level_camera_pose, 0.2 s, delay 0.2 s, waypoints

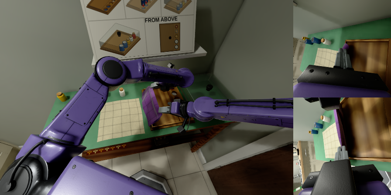R 76 475 313, -65 65 40, 75 64 16, 2. L 40 475 487, -65 65 40, 75 65 16, 2. Base. Head 19 50. Camera 584, 0 77 64, 100 0 0
R519619328435565540575564516002 L510619372435565540575565516002 B500500500 E500500

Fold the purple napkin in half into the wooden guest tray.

R533631331452575545587546517000 L524630375452575544587546517000 B501500499
